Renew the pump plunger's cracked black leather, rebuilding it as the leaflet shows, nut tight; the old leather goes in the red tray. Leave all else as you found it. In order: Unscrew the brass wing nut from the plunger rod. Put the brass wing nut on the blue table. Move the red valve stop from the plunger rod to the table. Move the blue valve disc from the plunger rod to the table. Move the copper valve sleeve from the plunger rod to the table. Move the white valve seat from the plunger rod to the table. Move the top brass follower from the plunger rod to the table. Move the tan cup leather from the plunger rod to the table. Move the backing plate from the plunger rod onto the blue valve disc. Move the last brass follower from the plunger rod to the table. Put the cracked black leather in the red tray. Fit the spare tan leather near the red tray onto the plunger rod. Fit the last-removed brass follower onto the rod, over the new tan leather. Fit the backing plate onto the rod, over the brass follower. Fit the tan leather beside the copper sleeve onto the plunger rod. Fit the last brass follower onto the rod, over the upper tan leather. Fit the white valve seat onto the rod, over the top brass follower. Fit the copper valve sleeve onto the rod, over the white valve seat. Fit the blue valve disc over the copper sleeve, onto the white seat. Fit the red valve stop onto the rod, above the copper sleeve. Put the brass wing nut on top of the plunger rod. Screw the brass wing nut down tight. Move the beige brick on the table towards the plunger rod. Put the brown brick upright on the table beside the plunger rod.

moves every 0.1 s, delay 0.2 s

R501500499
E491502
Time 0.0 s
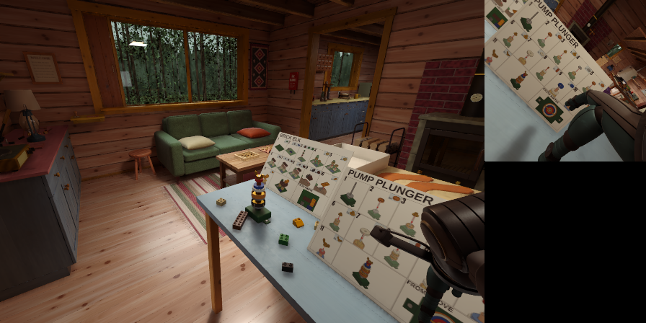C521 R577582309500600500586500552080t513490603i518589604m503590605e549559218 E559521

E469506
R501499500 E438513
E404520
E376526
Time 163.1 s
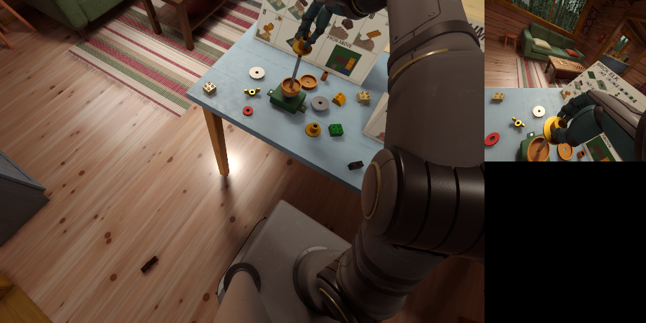C566 R535580360469595496488500599016t513524605i520552605m506553606e541546260 E535566

R501506500
R501506499
R501504499
hold
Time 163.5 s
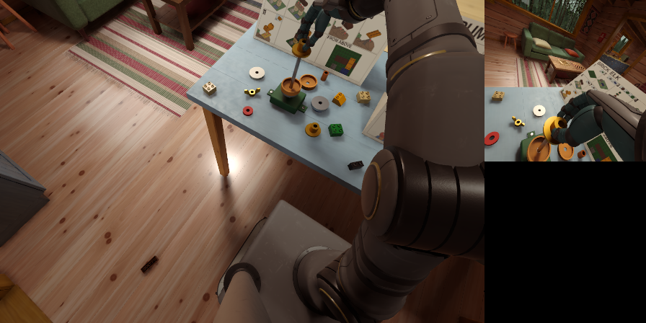C566 R535582360469595496488500599016t513524605i520552605m506553606e541546260 E535566

hold
hold
R501506500
R501513500
R501525500
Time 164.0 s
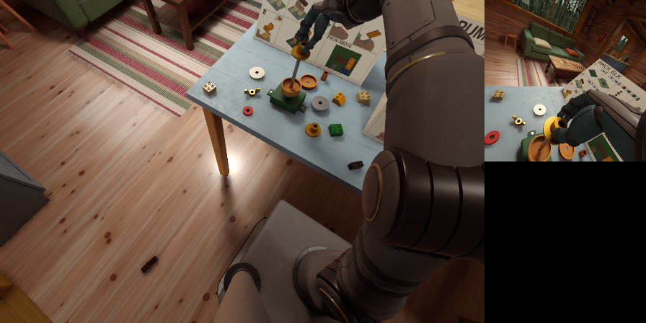C566 R535583360469595496488500599016t513524605i520552605m506553606e541546259 E535566

R501534500
R501542499
R501545499
R501544499e495503505
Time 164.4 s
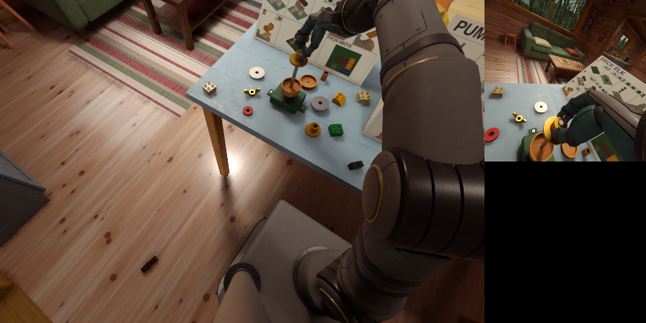C566 R535590360469595496488500599016t513524605i520552605m506553606e541546259 E535566

R501541500
R502533500
R501523500
R501513499
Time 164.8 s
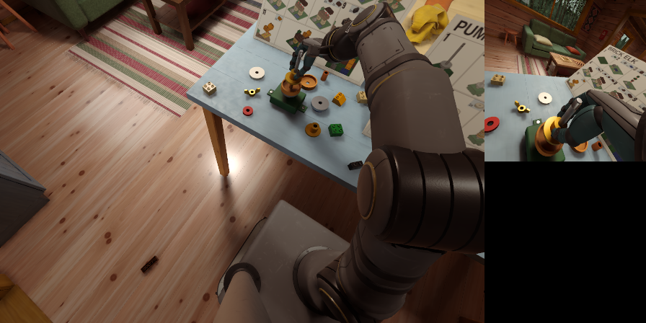C566 R535604360469595496488500599016t513524605i520552605m506553606e540546261 E535566

hold
Ri500496499m499493497
hold
hold
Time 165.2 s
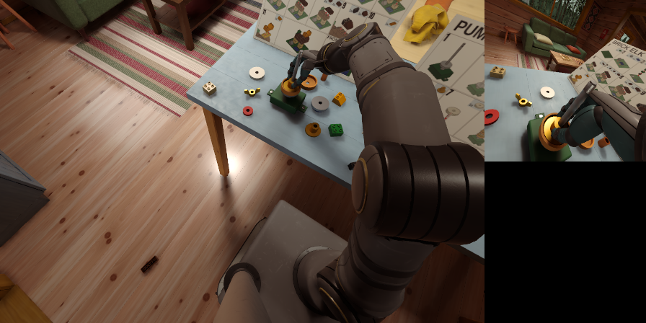C566 R535611360469595496488500599016t513524605i520552605m506553606e539547262 E535566

E495492
E482469
E465441
E453421
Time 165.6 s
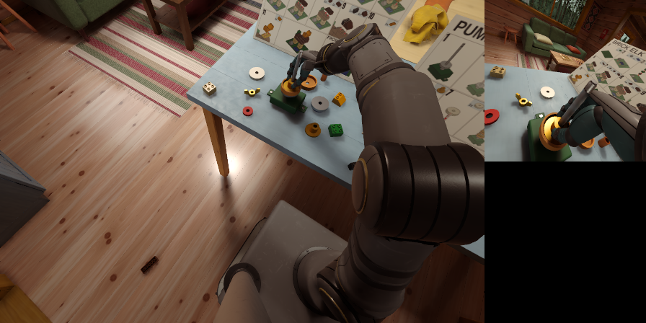C566 R535611360469595496488500599016t513524605i520552605m505553605e539547262 E535566

E454422
E467444
hold
hold
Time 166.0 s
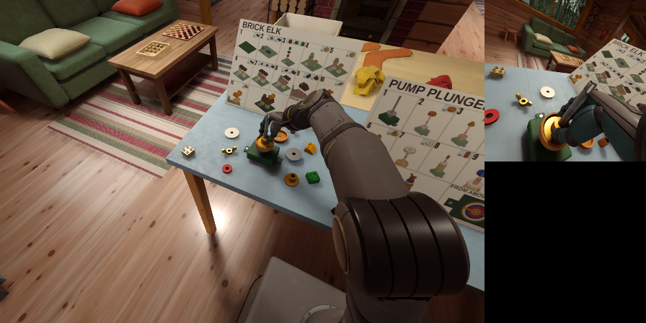C552 R517615363470595492474500597016t513524605i520552605m505553605e535552267 E526550

hold
hold
hold
hold
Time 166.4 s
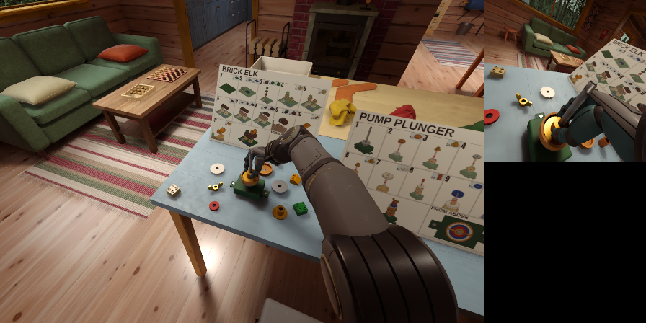C544 R508619361471595489465500594016t513523605i520552605m505553605e535555267 E522544

Rt500509498m500495498
Rt500503499i500499500m500498499
Rt500499500i500501500m500501500
Rt500499500i500501500m500501500
Rt500498500i500502500m500502500
Rt500498500i500503500m500502500
Rt500495500i500506500m500506500
Rt500494500i500508500m500508500
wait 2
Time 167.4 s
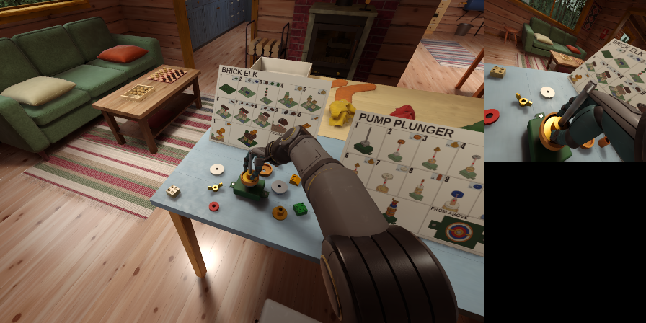C544 R508619361471595489465500594024t513520605i521556605m505557606e535555267 E522544

Rt500499500
Ri499501500
R501498500t500499500i499501500m501501500
R502491500t500494500i500507500m501506500
R504482500t500488500i500512500m500512500
